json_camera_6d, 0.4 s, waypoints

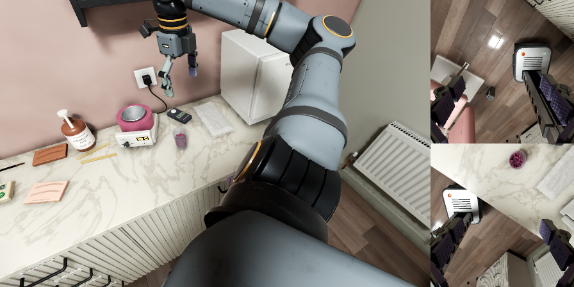R -92 -163 546, 0 67 74, 46 -66 59, 106. L -466 375 91, 0 67 74, 46 -66 59, 106. Camera 1490, 0 -67 -75
{"right": {"position": [-0.092, -0.163, 0.546], "rotation": [-0.888, -0.343, 0.307, 0.460, -0.660, 0.593], "gripper": 0.106}, "left": {"position": [-0.466, 0.375, 0.091], "rotation": [-0.888, -0.342, 0.307, 0.460, -0.661, 0.594], "gripper": 0.106}}

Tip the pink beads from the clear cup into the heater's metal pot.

{"right": {"position": [-0.095, -0.160, 0.559], "rotation": [-0.871, -0.370, 0.322, 0.491, -0.671, 0.556], "gripper": 0.106}, "left": {"position": [-0.466, 0.375, 0.092], "rotation": [-0.888, -0.343, 0.306, 0.460, -0.661, 0.593], "gripper": 0.106}}
